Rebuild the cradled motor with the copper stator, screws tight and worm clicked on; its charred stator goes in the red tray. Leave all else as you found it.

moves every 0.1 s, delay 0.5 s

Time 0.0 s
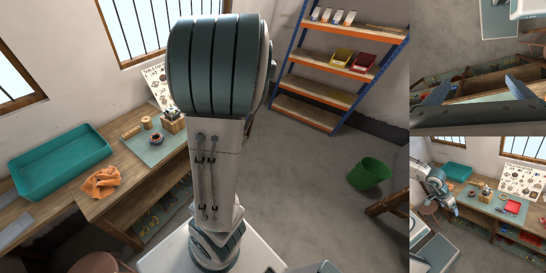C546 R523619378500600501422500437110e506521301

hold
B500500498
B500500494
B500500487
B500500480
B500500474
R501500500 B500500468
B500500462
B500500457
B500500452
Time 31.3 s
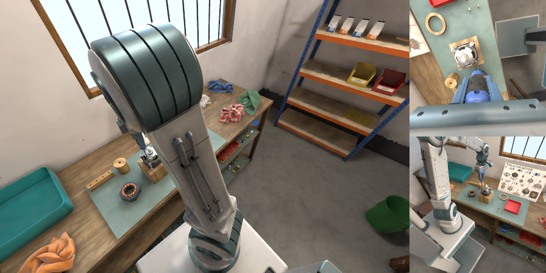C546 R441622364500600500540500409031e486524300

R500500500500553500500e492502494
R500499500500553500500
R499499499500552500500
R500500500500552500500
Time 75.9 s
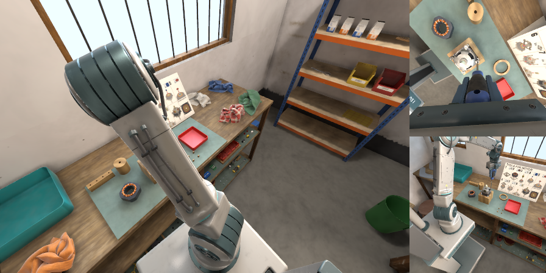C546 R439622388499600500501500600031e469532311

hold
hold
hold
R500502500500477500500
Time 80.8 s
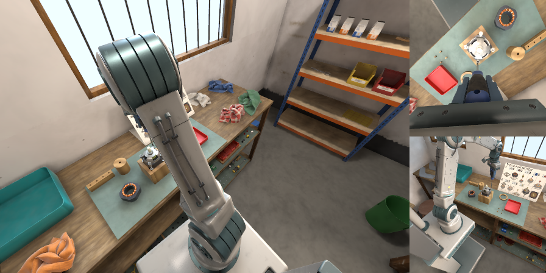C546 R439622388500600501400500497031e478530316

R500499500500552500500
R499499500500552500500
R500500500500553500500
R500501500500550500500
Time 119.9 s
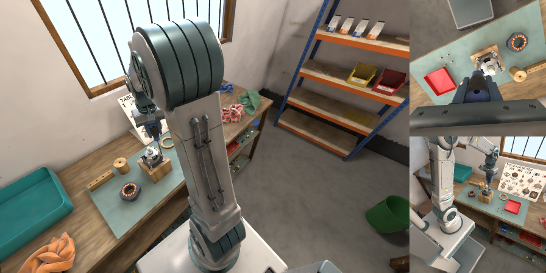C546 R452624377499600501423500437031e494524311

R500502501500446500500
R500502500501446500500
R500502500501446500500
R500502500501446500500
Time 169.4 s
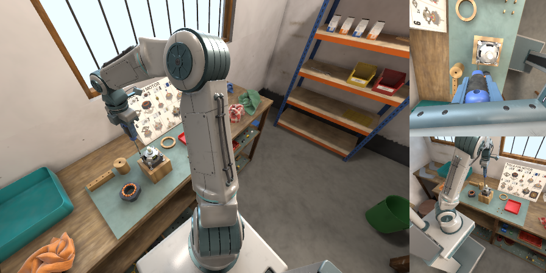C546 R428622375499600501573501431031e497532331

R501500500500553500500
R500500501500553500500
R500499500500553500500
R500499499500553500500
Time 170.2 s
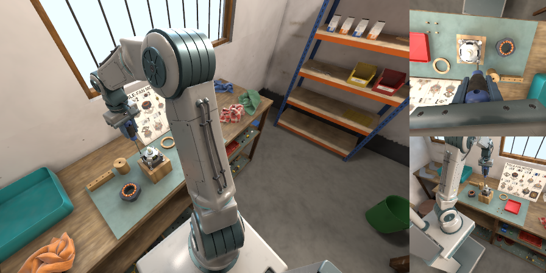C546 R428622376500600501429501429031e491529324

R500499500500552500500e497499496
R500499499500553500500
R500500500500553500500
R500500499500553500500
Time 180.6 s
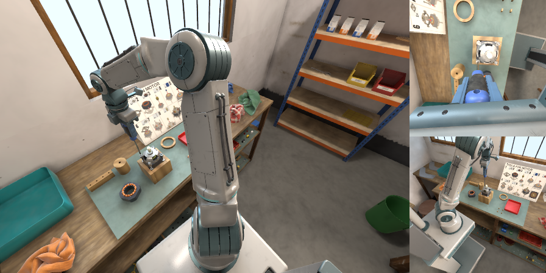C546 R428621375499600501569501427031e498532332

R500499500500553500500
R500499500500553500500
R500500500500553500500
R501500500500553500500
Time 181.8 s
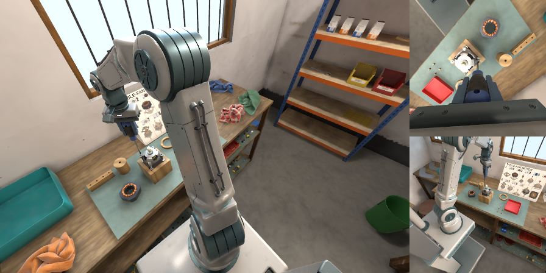C546 R428621375500600501400500507031e489529322

R500501499500549500500
R500505499500531500500
R500507500
R500505501
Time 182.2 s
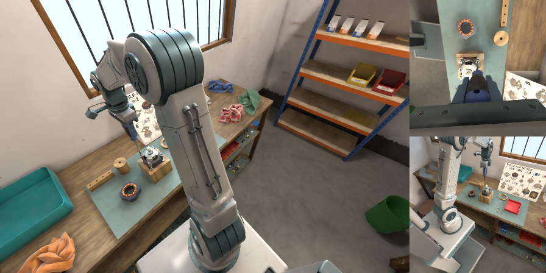C546 R428621375499600501443499582031e487528319

R500502500500500499500
hold
hold
R501502500500477500500
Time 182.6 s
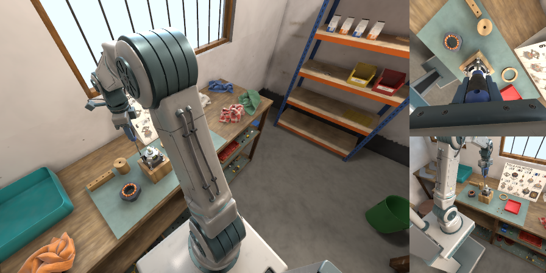C546 R428623375499600501477499597031e485529318

R501502500500455500500
R500502500500447500500e507502509
R500502500499447499500
R500502501499446499500
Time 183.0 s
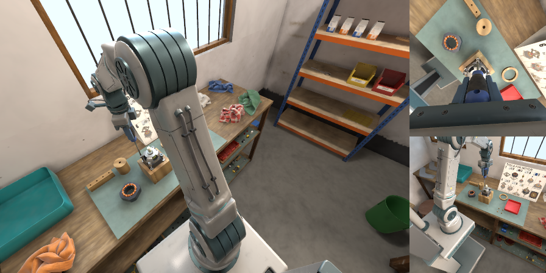C546 R428623375500600501478499597031e484529318

R501502500500446500500
R501502500500446500500
R500502500500446499500
R500502501500446499500
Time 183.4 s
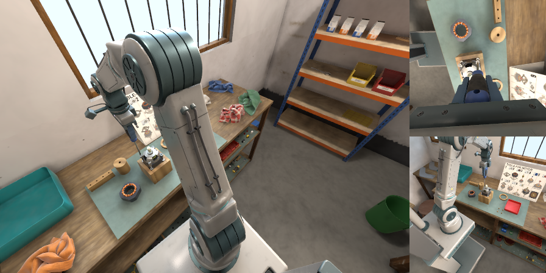C546 R428623375500600501414499551031e487529321

R501502501500446499500
R501502501500446500500
R500502501500446499500e508503511
R500502501500446499500
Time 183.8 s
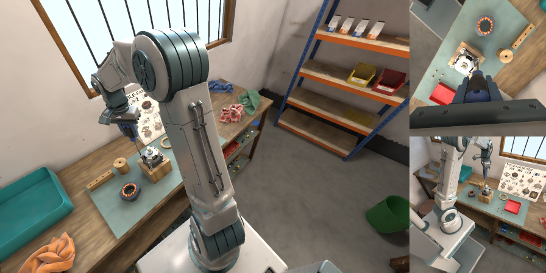C546 R428623375499600501401500483031e489529323

R501502501500446500500
R501502500500446500500
R500502500501446500500
R500502500500446499500
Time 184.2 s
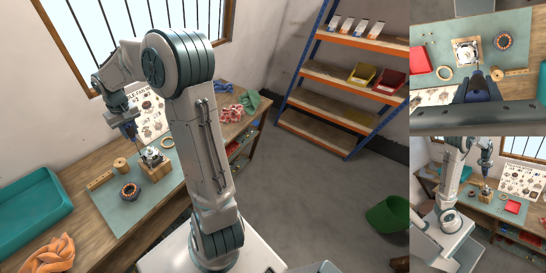C546 R428623375499600501443501418031e492530326

R500502501500446500500e510506515
R500502501500446500500
R500502500500446500500
R500502500500446500500
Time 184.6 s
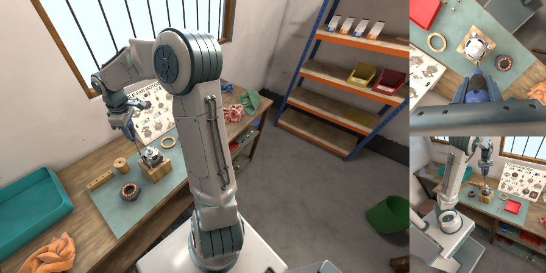C546 R428623375499600501519501402031e496531330

R501502500500446500500
R501502500500446501500e514511518
R501501500500450501500
R500498501499468500500
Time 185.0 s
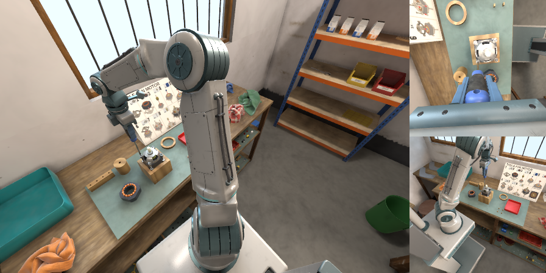C546 R427623375500600501584501445031e500534336

R500494501499491500500
R500494500500519500500
R501497500501542500500
R500499501501551500500
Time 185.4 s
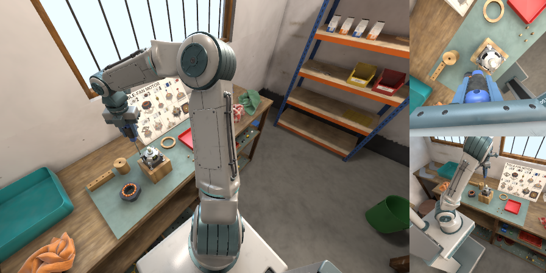C546 R428623375499600501597500525031e505537342

R500500501500553500500
R500499500500553500500
R500499500500552500500
R500499500500552500500
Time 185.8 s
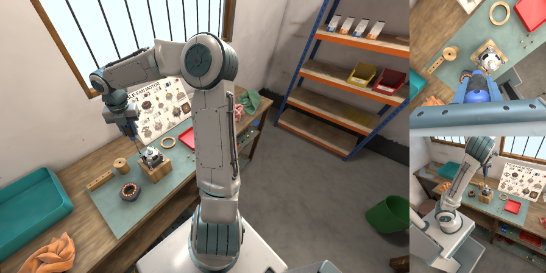C546 R428621375499600501600501498031e504536339

R501500501500553500500e492497491
R501500501500553499500
R501500500500553500500
R500499500500553500500
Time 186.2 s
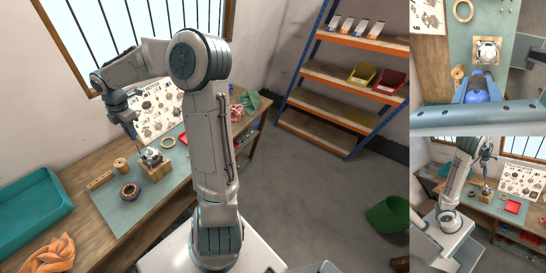C546 R428621375499600501561502421031e499532333

R501499500500553500500
R500500500500553500500
R500500500500553500500
R500499500500552500500
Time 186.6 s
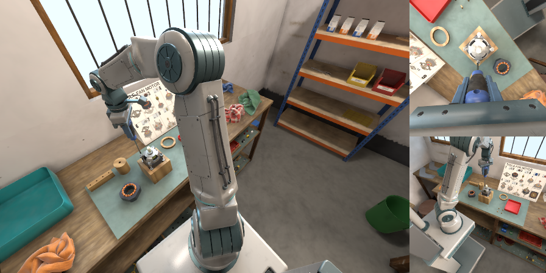C546 R428621375500600501495501400031e495530328

R501499500500552500500e496498496
R501500500500553500500
R501500500500553500500
R500500499500553500500
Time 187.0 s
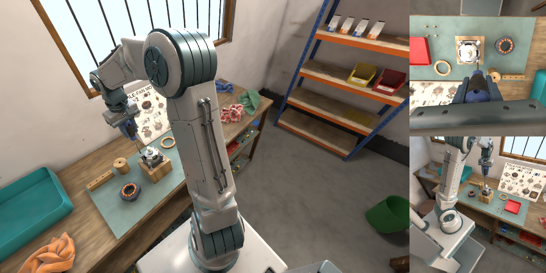C546 R428621375500600501425501434031e492529324

R500500499500553500500
R500500499500553500500
R500499499500553500500
R500499500500553500500
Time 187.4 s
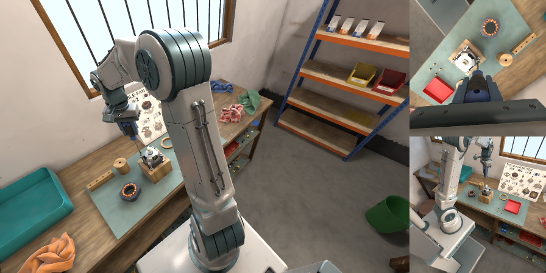C546 R428621375500600501402500517031e489529322

R500501500500549500500
R500504500500530500500
R500507500500510500500
R500505500
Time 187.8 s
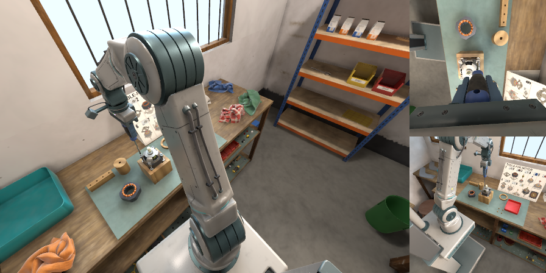C546 R428621375500600500444499583031e487528319

hold
R500502500500500499500
hold
hold
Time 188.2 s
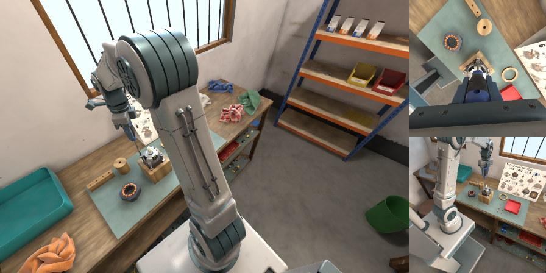C546 R428623375499600500478499598031e485529318

R501502500500478500500e505501505
R500502500500456500500
R500502500500448500500
R500502500500448500500
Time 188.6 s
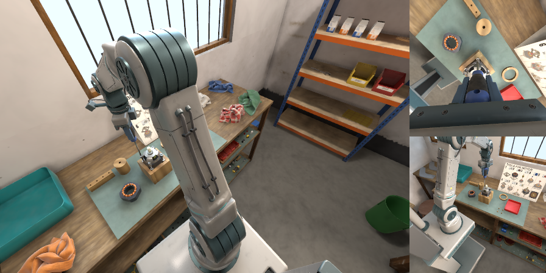C546 R428623375500600501478499598031e485529318

R500502500500447500500
R500502501500447499500
R500502501500447499500
R500502501500447500500
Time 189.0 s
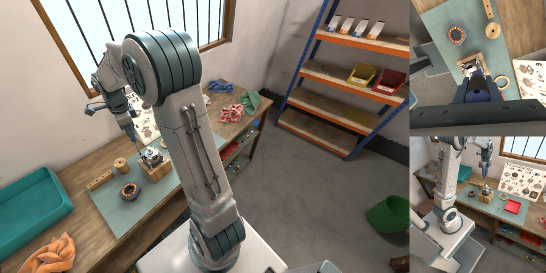C546 R428623375499600501434499575031e487529320

R501502501500447500500
R500502500500447500500e508503510
R500502500500447499500
R500502501500447499500
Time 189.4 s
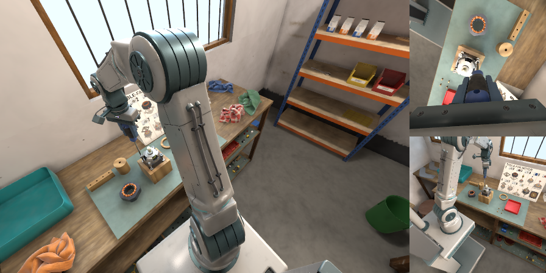C546 R428623375500600501400500506031e489529322

R500502501500447500500
R500502501500447500500
R500502500500447500500
R500502500500447500500
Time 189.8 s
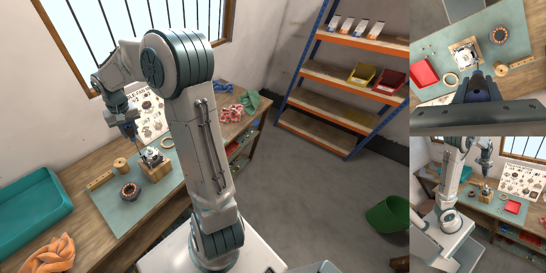C546 R428623375500600501425501434031e492530326

R500502500500447500500e510505513
R500502500500447500500
R500502501500447500500
R500502500500447500500
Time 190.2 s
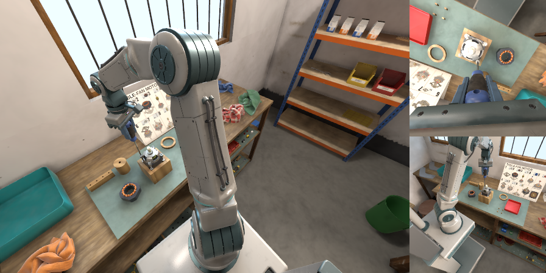C546 R428623375500600501493501400031e495531329

R500502500500447501500
R501502500500447501500e513509516
R501502500500447500500
R500502500500447500500
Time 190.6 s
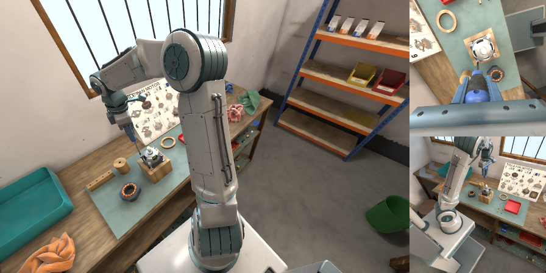C546 R427623375500600501566501425031e499533334

R500502500499448500500
R500502500499448500500
R501502500499447500500
R501502500499450501500e512517521
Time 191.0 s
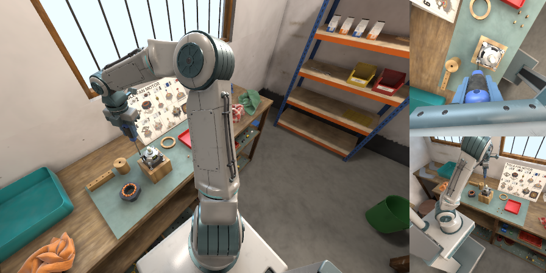C546 R428623375500600501600500493031e503536340

R501502500499469500500
R500502501500488500500
R500502500500497500500
hold
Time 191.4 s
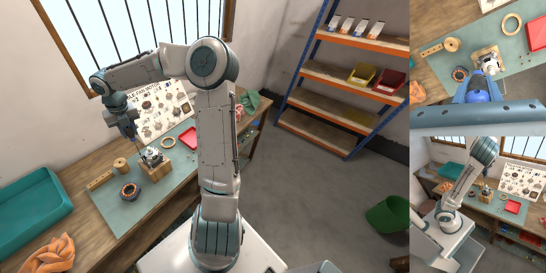C546 R428623375500600501576499565031e508541347

hold
R500500500
R500498500
R500494500500501500500
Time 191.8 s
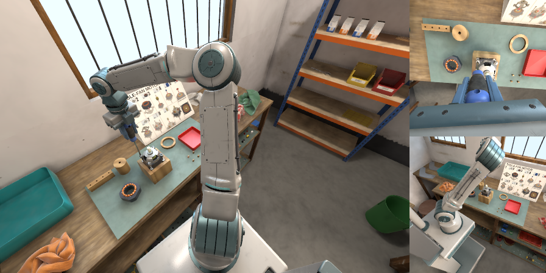C546 R428623375500600501555499583031e510544351

R500489500500504500500
R498487500500513500500
R495487499500523500500
R486492496500532500500
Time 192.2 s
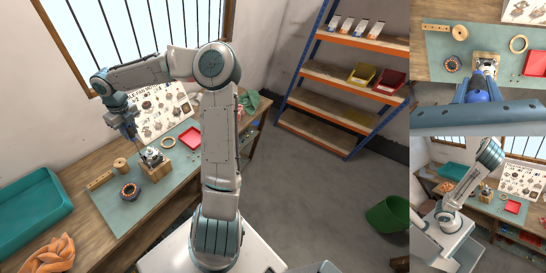C546 R428623375500600501555499583031e510544350

R477499494500540500500
R469506492500547500500
R465510491500551500500e465502496
R462512490501553500500e463505497
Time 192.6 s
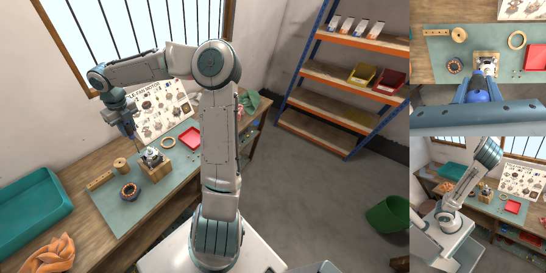C546 R427618375500600501570500571031e508541347

R461513490501553500500
R462512490501553500500
R462512490500554500500
R462512490500554501500
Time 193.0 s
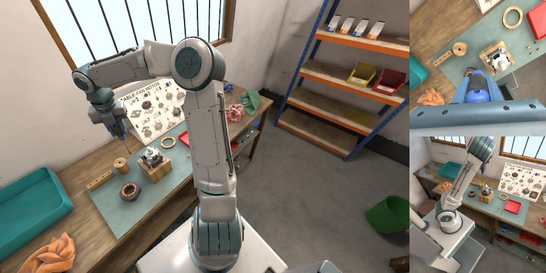C546 R415620372500600500599500511031e495540344

R462513490501553501500
R464513490501553500500
R468515491500552500500
R476520494500550500500e474514495
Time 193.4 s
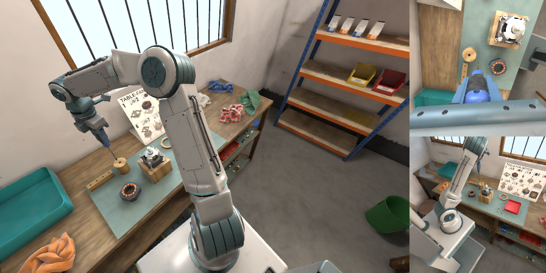C546 R398625367500600501577501436031e478544342

R485524496500547501500e481512496
R493527498500543501500e486508496
R498526499500538500500
R500521500500528500500
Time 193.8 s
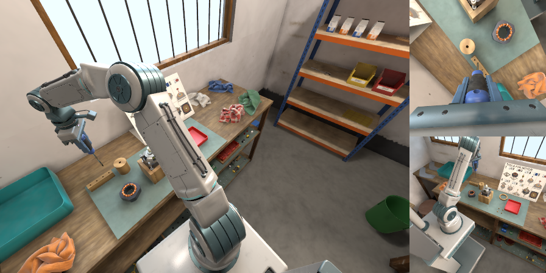C546 R382631363500600501508501400031e463549337

R501513501500518501500
R501505500500509501500
hold
hold
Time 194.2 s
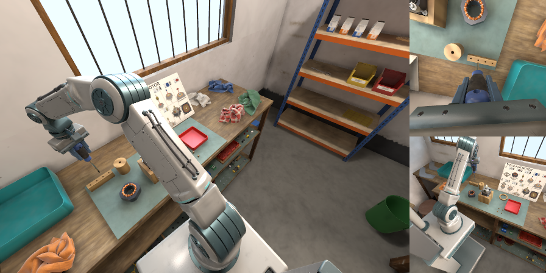C546 R378643362500600501445500416031e456553335

hold
R501500500
R500502500
R500503500
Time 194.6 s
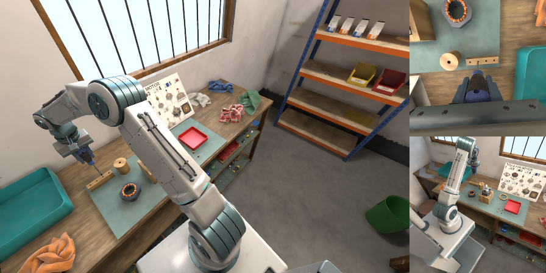C546 R378646362499600501432500427031e454554335

R499505500
R500506500
R500506500
R500505500
R500504500
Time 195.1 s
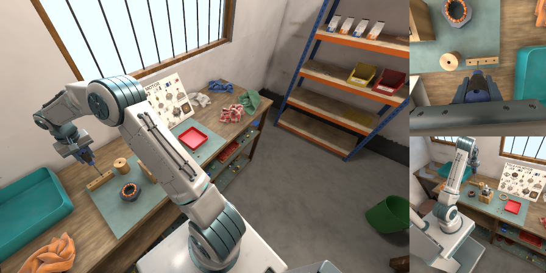C546 R378647362499600501432500426031e454554335

R500503500
R500502500
hold
hold
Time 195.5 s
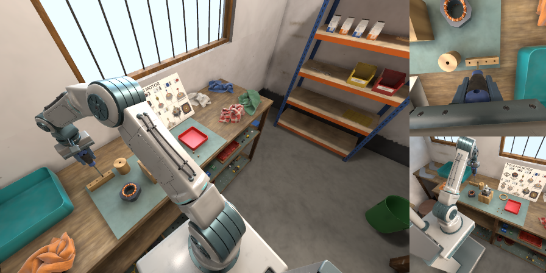C546 R377649362499600501432500426031e454555335

hold
R500502500
R500504500
R500508500
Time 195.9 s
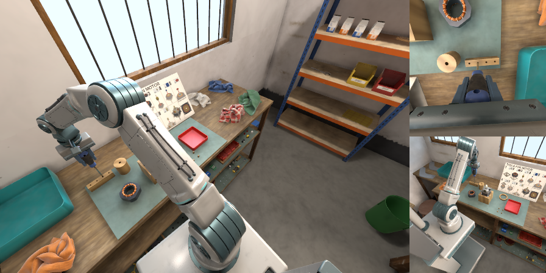C546 R377651362499600501432500426031e453556335

R500511500
R500512501
R501510501
R500507500
R500504500500501500527
